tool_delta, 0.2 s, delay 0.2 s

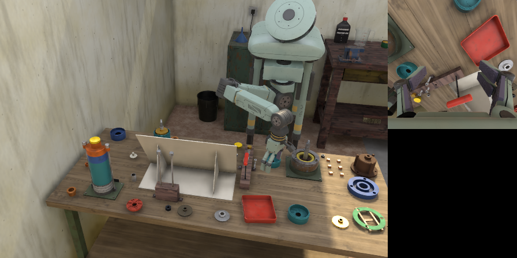R 352 961 1230, -4 100 5, -65 1 -76, 107. Base. Camera 1142, 0 53 85, 100 0 0

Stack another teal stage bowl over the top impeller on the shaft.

R588523549499503502500 B500500500
